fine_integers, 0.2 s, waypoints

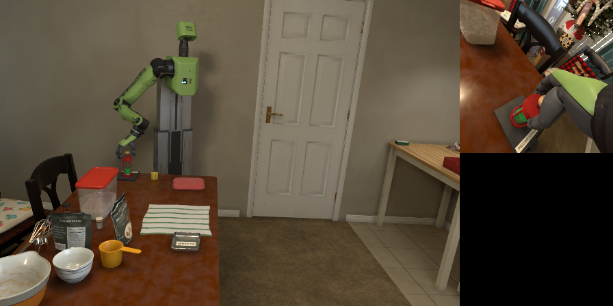R 266 -419 127, 0 4 -100, 5 -100 -4, 52, tips 11 11 124, 22 77 126, 4 80 126, -12 74 122. Base. Camera 2305 -874 773, -84 47 -28, 47 88 6
26635,-41934,12692,-31010,-772,-41,5192,1065,1147,12425,2209,7715,12567,446,7961,12551,-1248,7376,12179,0,0,0

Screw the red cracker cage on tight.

26560,-42094,12679,-31044,2219,25,3717,1914,3594,12023,2039,6679,12367,433,7213,12351,-1248,7336,12174,-5,0,-1
